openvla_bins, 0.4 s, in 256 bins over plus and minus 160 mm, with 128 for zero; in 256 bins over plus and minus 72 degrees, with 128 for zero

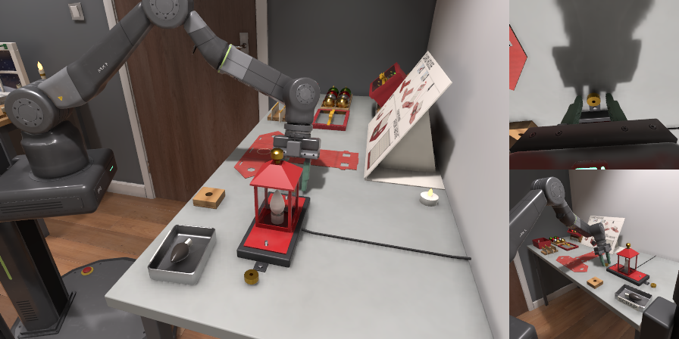R 98 38 841, -6 98 19, 95 11 -29, 43. Base. Camera 451, -4 -88 -47

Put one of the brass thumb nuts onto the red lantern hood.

128 128 128 128 128 128 44 128 128 128
